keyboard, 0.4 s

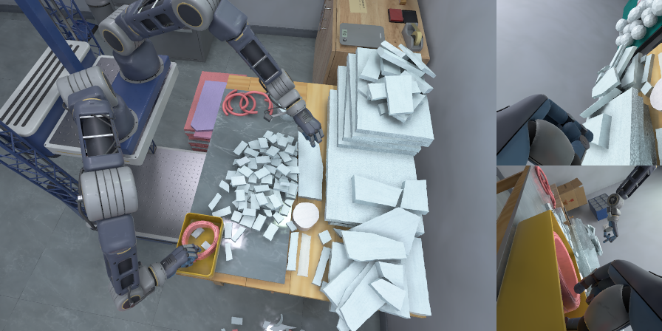R -194 911 179, 53 84 14, 55 -46 70, 23, tips 12 15 104, 13 64 105, 5 36 62, -9 34 56. L 192 758 499, 38 89 -24, -46 41 79, 0, tips 18 -37 68, 15 -40 104, 5 -37 62, -8 -34 55. Camera 972, -2 87 49, 100 2 0

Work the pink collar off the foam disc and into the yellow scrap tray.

R> a2 r62 s13 x1 index 0 -1 1
